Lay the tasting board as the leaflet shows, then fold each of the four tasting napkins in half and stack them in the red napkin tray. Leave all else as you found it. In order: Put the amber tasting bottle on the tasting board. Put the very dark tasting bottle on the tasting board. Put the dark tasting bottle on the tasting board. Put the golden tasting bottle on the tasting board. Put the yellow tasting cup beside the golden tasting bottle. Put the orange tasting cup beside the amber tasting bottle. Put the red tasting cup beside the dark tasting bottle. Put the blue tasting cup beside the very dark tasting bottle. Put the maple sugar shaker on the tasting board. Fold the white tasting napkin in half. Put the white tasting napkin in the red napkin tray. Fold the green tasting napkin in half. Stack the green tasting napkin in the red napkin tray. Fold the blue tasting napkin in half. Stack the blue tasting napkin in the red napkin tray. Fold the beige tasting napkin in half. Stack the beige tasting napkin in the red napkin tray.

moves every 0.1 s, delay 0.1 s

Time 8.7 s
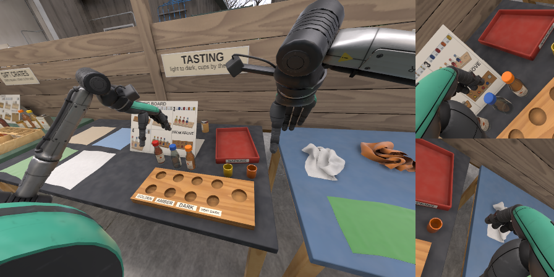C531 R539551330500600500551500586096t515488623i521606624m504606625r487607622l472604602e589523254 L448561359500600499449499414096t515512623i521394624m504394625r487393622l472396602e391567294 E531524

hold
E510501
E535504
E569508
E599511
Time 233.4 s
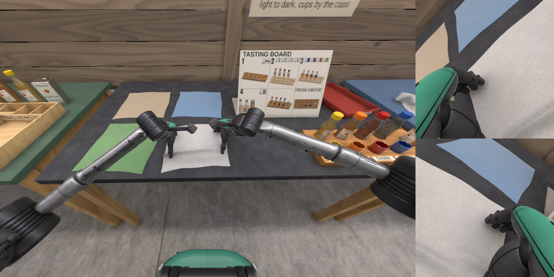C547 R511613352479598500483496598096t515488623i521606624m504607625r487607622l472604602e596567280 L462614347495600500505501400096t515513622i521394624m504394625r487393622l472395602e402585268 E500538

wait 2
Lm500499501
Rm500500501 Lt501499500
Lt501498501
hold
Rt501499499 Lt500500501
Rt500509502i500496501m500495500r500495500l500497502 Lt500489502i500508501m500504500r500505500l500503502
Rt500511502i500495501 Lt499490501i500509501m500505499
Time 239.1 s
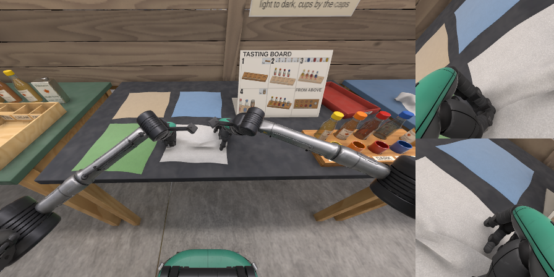C547 R511612353479598501483495598062t515502624i520600626m504558626r487548622l473549609e596567280 L462614347494600501505501400000t516458621i520451625m507457624r488453622l473451610e403585268 E500538

Rm500493499
Rm500493499
hold
Rt500504500i501503499m500499499r499507501l498505501
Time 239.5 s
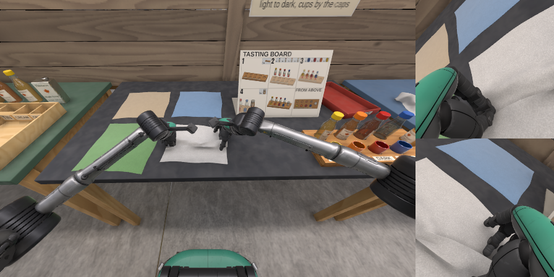C547 R511612353479598501483495598060t515502624i520600626m504552626r487547621l473549609e596567280 L462614347494600501505501400000t516458621i520452625m507457624r488453622l473451610e403585268 E500538

Rt500517500i500496501m500497498r500524500l499523501
Rt501530497i500489502m501493496l500523500
Rt502535493i500483501m501488495r501513500l502514499
Rt502528493i500485499r500499500l501499499
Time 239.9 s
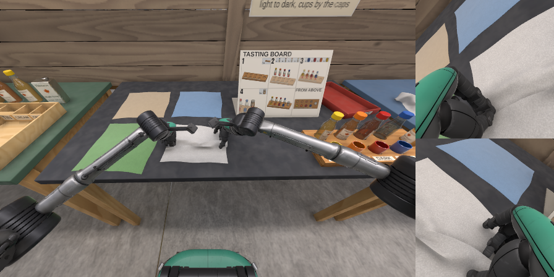C547 R511612353479598501483495598038t516517624i521593628m504548624r487566622l471567610e596567280 L462614347494600501505501400000t516458621i520451625m507457624r488453622l473451610e402585268 E500538

Rt501517494i500488497r500494500l500494500
Rt499511496i500493497r500492500l500493500
Rt499516495i500488497r500489500l500490500
Rt499513496i500491498r500488500l500489500
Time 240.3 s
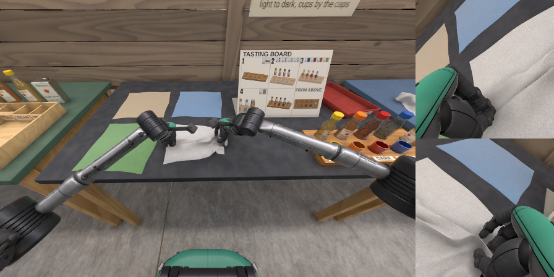C547 R511612353479598501483495598003t520541618i521575626m504543623r487563622l472565609e596567280 L462614347494600501505501400000t516458621i520451625m506457624r488453622l473451610e402585268 E500538

Rt498509497
Rt498506498i500497499r500493499l501494500
Rr500495499
Ri500497499
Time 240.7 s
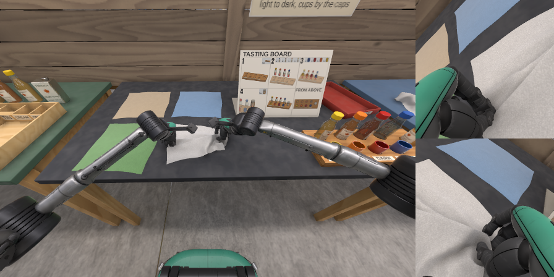C547 R511612353479598501482495598000t520550617i521568624m505542622r487553622l472554609e596567280 L462614347494600501505501400000t516458621i520451625m506457624r488453622l473451610e403585268 E500538

Rt498506497i500496499r501496500l500498500
hold
hold
Rr501494497
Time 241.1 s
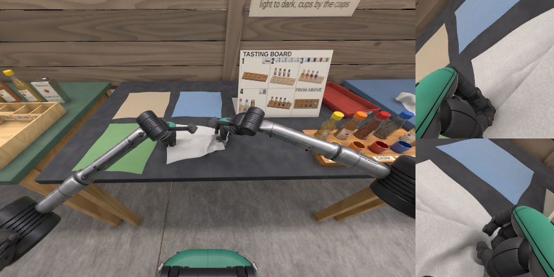C547 R511612353479598501482495598000t520551617i521568624m505542622r487551623l472551609e596567280 L462614347494600501505501400000t516458621i520451625m506457624r488453622l473451610e403585268 E500538

Rr501495497
hold
Rr500498499
Rr500499500
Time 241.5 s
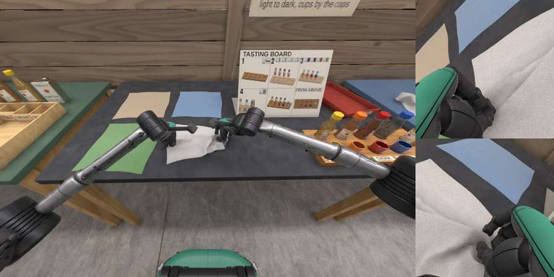C547 R511612353479598501483495598000t520551617i521568624m505542622r488545620l472551609e596567280 L462614347494600501505501400000t516458621i520451625m506457624r488453622l473451610e403585268 E500538

R500499500 L499500500
R500496500 L499497500
R500493500r500501500 L499494500
R500491500 L500492500
R500491500 L500491500
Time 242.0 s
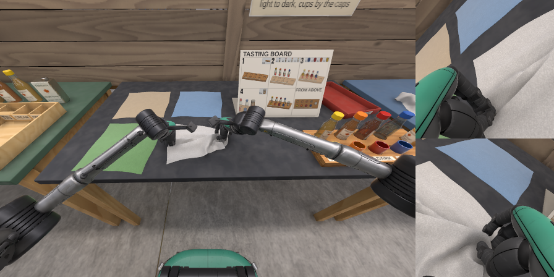C547 R511611352479598501483495598000t520551617i521568624m505542622r488546620l472551609e596566280 L462612347494600500505501400000t516458621i520451625m506457624r488453622l473451610e402585268 E500538

R500491500r500499500 L501491500
R500491500r500499500 L500491500
R500491500 L500492500i499515492m498501497r500496500l500496500
R500492500r500501500 L500493500
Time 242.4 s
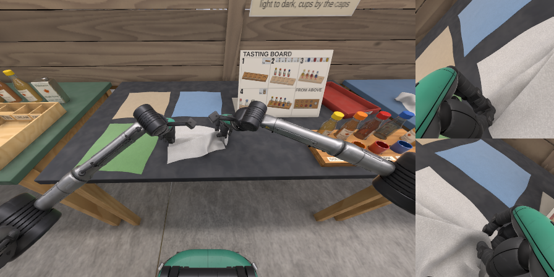C547 R511607353479598501483495598000t520551617i521568624m505542622r488545620l472551609e596565280 L462608347494600501505501400000t516458621i520451625m506457624r488453622l473451610e403584269 E500538

L500495500t502485493i499513494m498500498
Lt501495498i500508497m499499501
R500500500r500499500 Lt501504501i501504499m500496502
Rr500499500 Lt500510503i501501500m500495503
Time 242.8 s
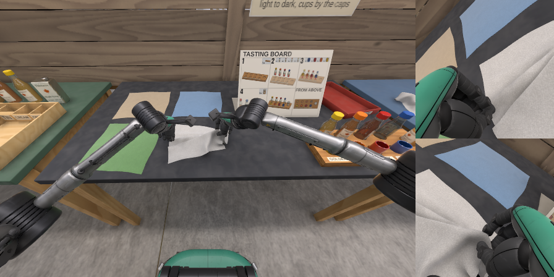C547 R511605353479598501483495598000t520551617i521568624m505542622r488546620l472551609e597564281 L462607347494600501505501400000t515456620i521449626m504454623r488449622l473447610e403583270 E500538

Lt500509502m500496502
hold
R500501500r500501500 L503501501t500505501i500496501m500496501r500496500l499497500
R500503500 L507502505499498500500t500513502i500485503m500489501r499485501l498485502
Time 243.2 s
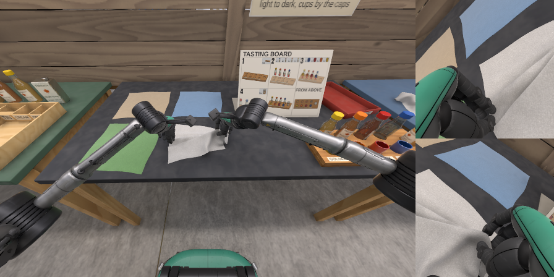C547 R511605353479598501483495598000t520551617i521568624m505542622r488545620l472551609e597564281 L462607347494600501505501400000t515465622i522450626m504450626r488449622l473447610e403583270 E500538

R500505500 L510504508499497499500t500521502i500470502m500472501r500475501l499474501
R500505500499500500500r500499500 L510507508499497499500t500520501i500472500m500476500r500475500l501475499
R500505499r500499500 L507507506i500482498m500485499r501484499
R500505499 L503503503i500491498m500491499r500492499l501492498
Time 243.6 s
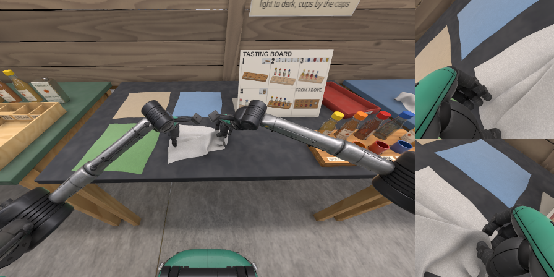C547 R511607353479598500483496598000t520551617i521568624m505542622r488546620l472551609e596565281 L466609350495600499509499400047t515486625i521423627m504424626r487423623l472420610e407585273 E500538

R500505500r500501500 L501500500500500500500i500497498
R500505500
R500504500
R500504500499500500500r500499500
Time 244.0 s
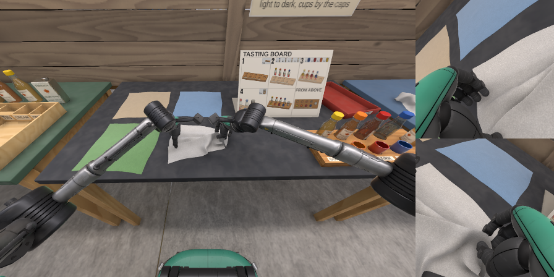C547 R511610353479598500483496598000t520551617i521568624m505542622r488546620l472551609e596565281 L466610351495600498509499400056t514489624i521418625m504418626r487418622l472415609e408585273 E500538

R500503500r500499500
R500503500
R500502500
Rr500501500
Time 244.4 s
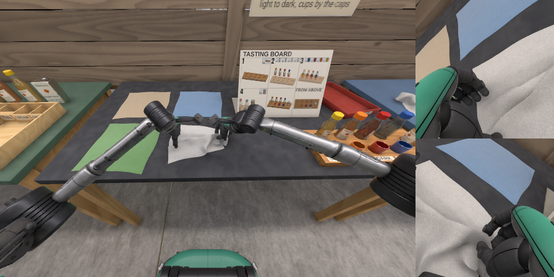C547 R511611353479598499483497598000t520551617i521568624m505542622r488545620l472551609e596566280 L466610351495600498509499400056t514489624i521418625m504418626r487418622l472415609e408585273 E500538

hold
hold
R500501500r500499500 L500504500
Rr500499500 L500508500
R500502499 L500509500
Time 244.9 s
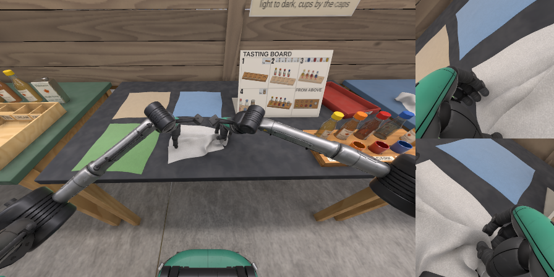C547 R511612353479598499483497598000t520551617i521568624m505542622r488546620l472551609e596566280 L466611351495600498509499400056t514489624i521418625m504418626r487418622l472415609e408585273 E500538

L500506500
R500501500r500501500 L500504500
R500501500 L500503500
hold
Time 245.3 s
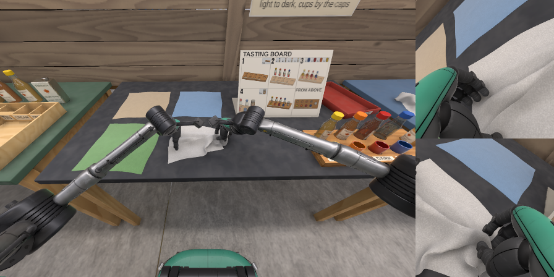C547 R511612353479598499483497598000t520551617i521568624m505542622r488546620l472551609e596566280 L466613351495600499509499400056t514489624i521418625m504418626r487418622l472415609e408586272 E500538

Rr500499500
Rr500499500 Li499499501m501500500
hold
Rt498504498i500497499m500497499r500501500l500501500 L500502499t501501500i499497501m501497500r500497500l501499500
R500501500t496490505i500506502m499512504r498515505l497511502 Lt501507500i500490500m500492500r500492500l501495500
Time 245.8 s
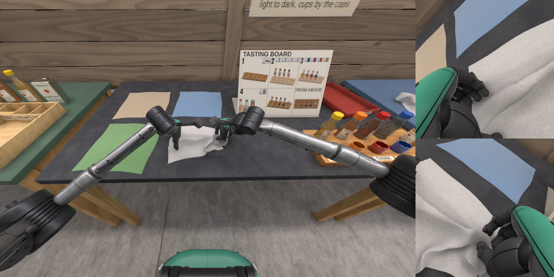C547 R511612353479598499483497598000t520551617i521568624m505542622r488545620l472551609e596566280 L466613351495600499509500400056t514489624i521418626m504418625r487418622l472415609e408586272 E500538

Rt495463511i500520504m499542508r497538506l496533501 Lt500513500i500482499m500487500r500487500l500491498
Rt496443507i500533501m499554504r497551503l500546495 Lt500516500i500474497m500484500r500484499l500488496
Rt498448500i501530498m500552499r500546500l501535494 L500503501500500500500t500516498i500476495m500484499r500484499l500488495
Rt499470496m501538495r502537494l502517494 Li500485495m499485499
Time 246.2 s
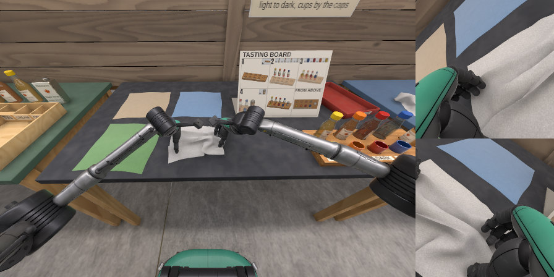C547 R511612353479598500483496598066t516508627i521594627m503583629r486584626l469591609e596566281 L466614351495600499509500400089t515504625i521397624m505404625r487401622l473403606e408586273 E500538

Rm502525494r503525493l502509495 L500502502t500506499i500494498m499486499l499494497
Rm502517494r501508498 Lt501505499i500503502m499489499
Rt500498500m500501500r500498501 Lt500502500i500507503m500491499
Rm499493503r499494502
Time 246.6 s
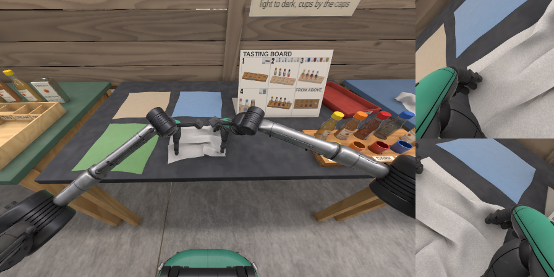C547 R511613353479598499483497598096t515489623i521605624m505616622r488612620l472601604e596567280 L466614351495600500509500400096t515512623i521390622m504390625r487394621l472396602e408586272 E500538

Rm499491504 Lm500502501
Lm500506501
Rm500497500
Lm500506501
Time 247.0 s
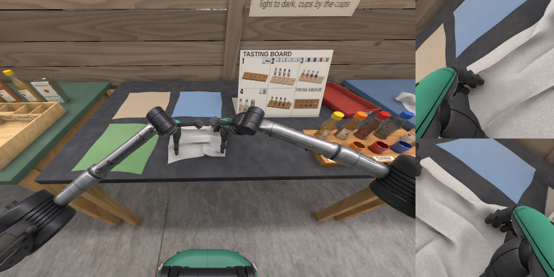C547 R511613353479598499483497598096t515488623i521605624m504608625r487607621l472602603e596567280 L466614351495600499509500400096t515513623i521394624m504389624r487394621l472396602e408586272 E500538

Rm500498500 Lm501506501
hold
Lm501506501
L500501499
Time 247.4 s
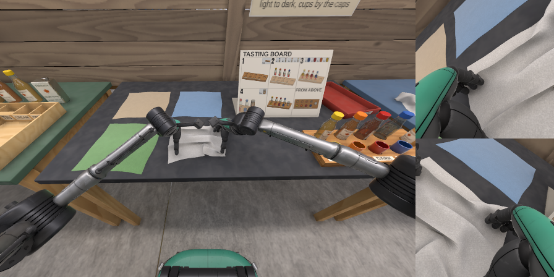C547 R511613353479598499483497598096t515488623i521605624m504606625r487607621l472602603e596567280 L466614351495600500509500400096t515513623i521394624m504392625r487394621l472396602e408586272 E500538

R500501500 L500501499500500500500m500505501
L500502499m500505501
hold
Lt501500500m500504501
hold
Rm499500501
hold
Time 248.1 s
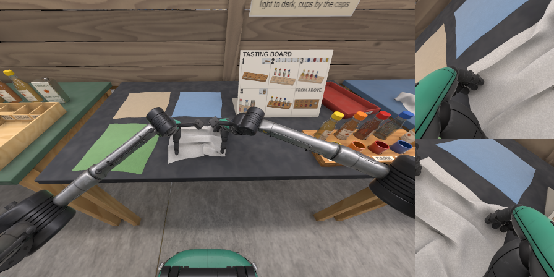C547 R511613353479598500483497598096t515488623i521605624m504607625r487607621l472603603e596567280 L466614351495600500509500400096t515512623i521394624m504394625r487394621l472396602e408586272 E500538

Lt500499500
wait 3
Lm499505501
Rm500500499 Lt500498500
Lt500497500
hold
Lt501497501
Lt501497501
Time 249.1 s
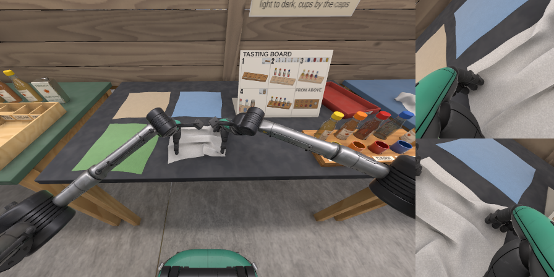C547 R511613353479598500483497598096t515488623i521605624m504607625r487607621l472603603e596567280 L466614351495600500509501400096t515510623i521394624m504394625r487394621l472396602e408586272 E500538

Rm500499501
hold
hold
hold
Rm499499500
Lm500505501
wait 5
Rm499499501
hold
hold
hold
hold
Rm500499500
hold
hold
hold
Lm501505501
hold
hold
Lt500498500
R499501500500500500500m499498500 L500501500500500500500m500505502
R500500500503500500500 L500500499503500500500
R500499499506500501500 L500498498506500501500
R500498498508500501500m500501500 L500497498508500501500m500501500
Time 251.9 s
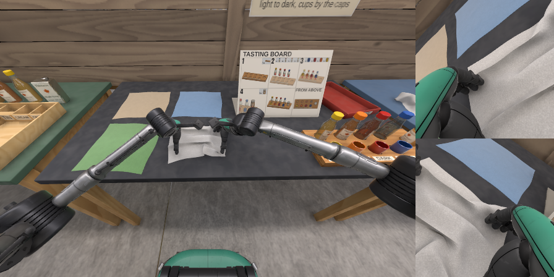C547 R511613353479598502482495598096t515487623i521605624m503605625r487607621l472603603e596567280 L466614351495600502509502400096t516509623i521394624m504396626r487394621l472396602e407586271 E500538

R500498498508500501500 L500497499508500501500m500497498
Rt499502501m501501500 L500498499m500496498
L500500500502500500500
R500502500
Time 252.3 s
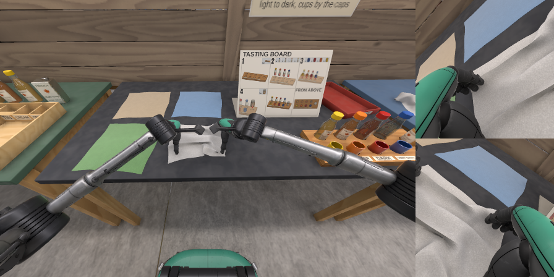C547 R511611353478597510483486597096t516487623i521606624m504606625r487607621l472603603e598568278 L466612350493599511509512401096t516508623i521394624m504395625r487394621l472396602e406587269 E500538

R500502500501500500500
hold
hold
R500502500
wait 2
R500502498 L500500498
R500502495 L500500496
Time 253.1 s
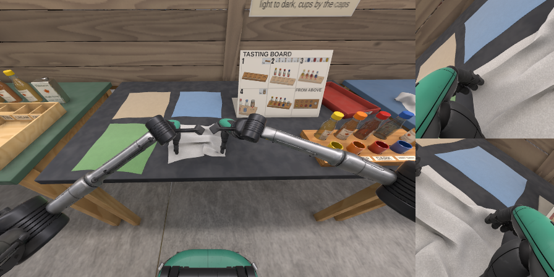C547 R511611352478597511482485597096t515488623i521606624m504606625r487607621l472603603e598568278 L466612350494599512509512401096t516508623i521394624m504394625r487394621l472396602e406587269 E500538

R500502494t499501500 L500501495
R500502493 L500501495
R500503493t500497499 L500501495
R500503493t500495498 L500501495
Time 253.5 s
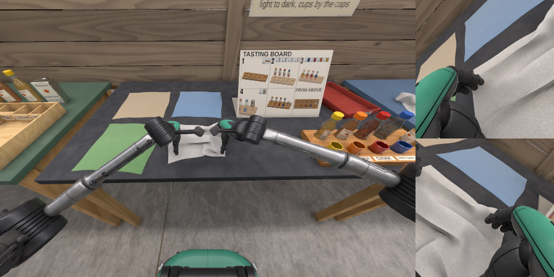C547 R511611350478597511482485597096t514493624i521606624m504606625r487607621l472603603e599568277 L466612348494599512509512401096t516505623i521394624m504394625r487394621l472396602e405587268 E500538

R500503493t500493497 L500501495
R500503493t500491497 L500501495
Rt501491497
hold
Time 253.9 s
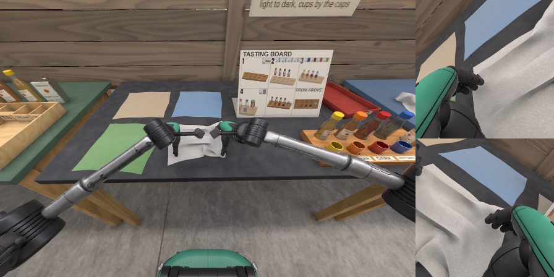C547 R511611348478597511483485597096t515492623i521606624m504606625r487607621l472603603e600568276 L466612347494599512509512401096t516505623i521394624m504394625r487394621l472396602e404587267 E500538

R499502498t501494498
R499502498t500496499 Lt501503500
Rt500498500
Rt501500500
Rt501500500
Rt501501500
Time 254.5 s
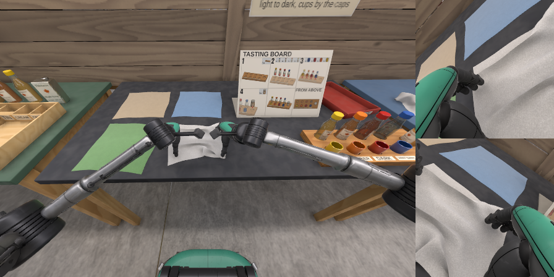C547 R511611348478597511482485597096t515490623i521606624m504606625r487607621l472603603e600568276 L466612347494599512509512401095t516505624i521394624m504394625r487394621l472396602e404587267 E500538

Rt501501501
hold
hold
Rt502501500
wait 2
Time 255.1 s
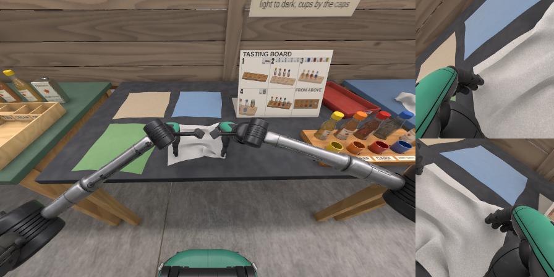C547 R511611348478597510482486597096t515492623i521606624m504606625r487607621l472603603e600568276 L466612347494599512509512401095t516504624i521394624m504394625r487394621l472396602e404587267 E500538

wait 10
Lt501504499
hold
hold
hold
R501502498 L499501498
R502502495 L499501497
R503502493t501501501 L499501496
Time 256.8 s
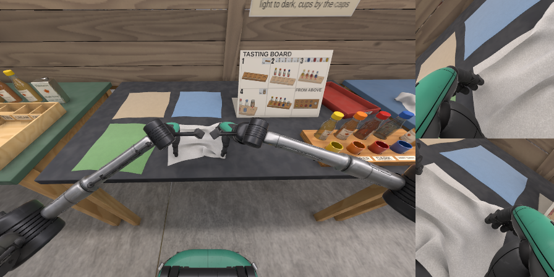C547 R511611347478597510482486597096t516492623i521606624m504606625r487607621l472603603e600568275 L466612346494599512509512401096t516505624i521394624m504394625r487394621l472396602e404587267 E500538

R503502493 L499501496
R503502493 L499501496
R503503493t499494499 L499501496e496498499
R504503493t499494498 L499501496
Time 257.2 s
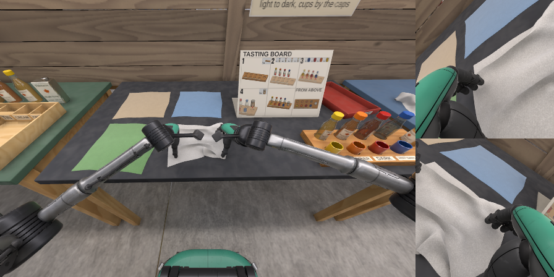C547 R512611345478597511482485597093t518498625i521606624m504606625r487607621l472603603e602567274 L466612345494599512509512401096t517505624i521394624m504394625r487394621l472396602e403587266 E500538

R504502493t498493498 L499501496
R504502492t496492498 L499501496t499503499
R504502493 L499501496
R504502493t497494499 L499501496t498503499
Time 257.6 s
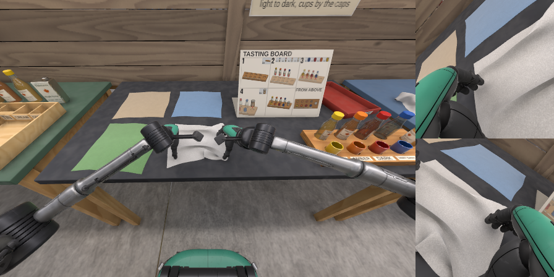C547 R514611342478597511483485597093t518498624i521606624m504606625r487607621l472603603e604567272 L465612343494599512509512401096t517505624i521394624m504394625r487394621l472396602e402587265 E500538

R504502493 L499501497
R504502493t496495499 L499501497
R504502493 L499501496
R505502493 L499501496
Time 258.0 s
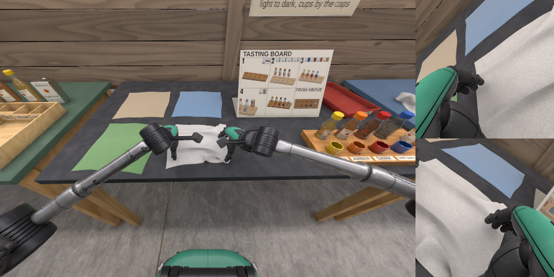C547 R515611340478597511483485597094t518497625i521606624m504606625r487607621l472603603e606567270 L465612342494599512509512401096t517505623i521394624m504394625r487394621l472396602e402587264 E500538

R505502493t496495498 L499501496
R504502493 L499501496
R504502494t495495499 L499501497
R505502494 L499501497t498503499
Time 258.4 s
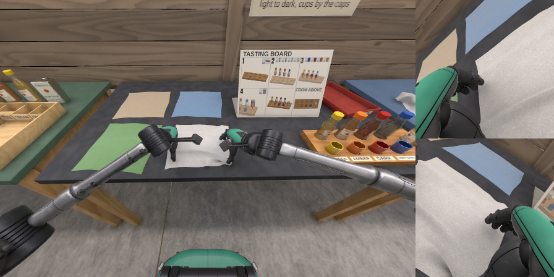C547 R517611337478597511483485597093t517498624i521606624m504606625r487607621l472603603e608566268 L465612341494599512509512401096t516505623i521394624m504394625r487394621l472396602e401587264 E500538

R504502494 L499501497
R503502495 L499501497
hold
hold
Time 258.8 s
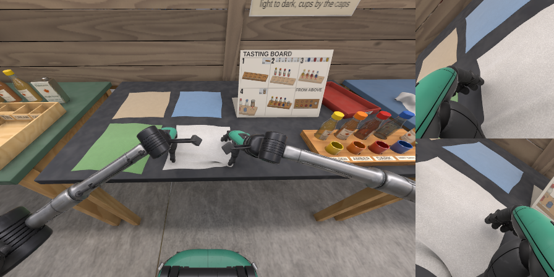C547 R518611335478597511483485597091t517500625i521606624m504606625r487607621l472603603e609565266 L464612340494599512509512401096t516505623i521394624m504394625r487394621l472396602e400587263 E500538

Rt495493498 L500501500t498502500
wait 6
Rt495495499
hold
hold
hold
Rt495494499
hold
Rt495494498
hold
hold
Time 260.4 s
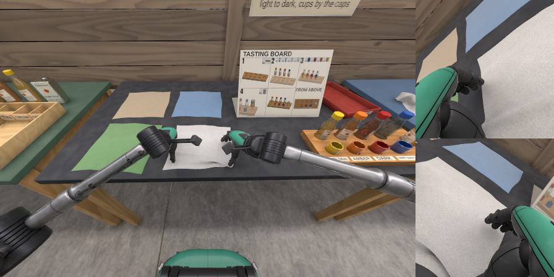C547 R518611335478597511483485597092t517499625i521606624m504606625r487607621l472603603e609565266 L464612340494599511509512401096t516505623i521394624m504394625r487394621l472396602e400587263 E500538

hold
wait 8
Rt494494499
L500501498
L500501496
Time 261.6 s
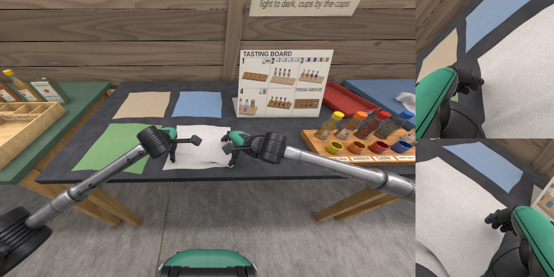C547 R518611335478597511483485597093t516498624i521606624m504606625r487607621l472603603e609565266 L465612340494599511509512401096t516505623i521394624m504394625r487394621l472396602e400587263 E500538

L500501495
L499501494
L499501494
R501501499 L500501495
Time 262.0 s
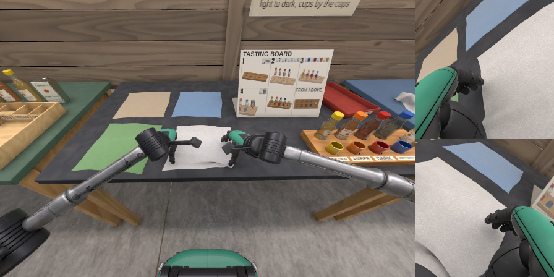C547 R518611335478597511483485597093t516498624i521606624m504606625r487607621l472603603e609565266 L464612338494599512509512401096t516505624i521394624m504394625r487394621l472396602e400587262 E500538

R501497500t495495499 L500497497
R502492500 L500493498
R501488500t498497499 L500489500t499503500
R500488500t502495500 L500489500t500504500
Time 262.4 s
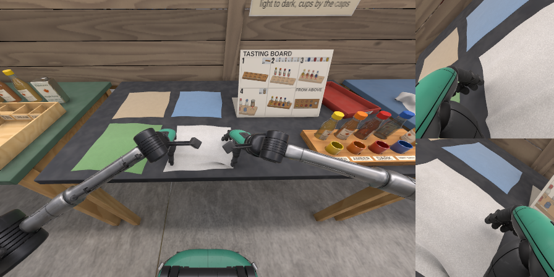C547 R518609335478597511483485597096t511493624i521606624m504606625r487607621l472603603e609565266 L464610336494599512509512401096t514507623i521394624m504394625r487394621l472396602e399587262 E500538

R499493500t504495500 L500493500t501504500
Rt503496500
hold
hold
